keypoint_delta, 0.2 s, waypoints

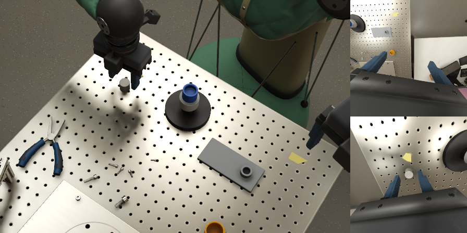R -64 1007 660, 0 100 0, 87 0 -50, 46. L 282 735 331, 0 100 0, 64 0 -77, 110. Camera 1929, 4 87 49, 100 -5 0

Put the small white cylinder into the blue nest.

R500512499500501501500501501 L500500500500500500500500500
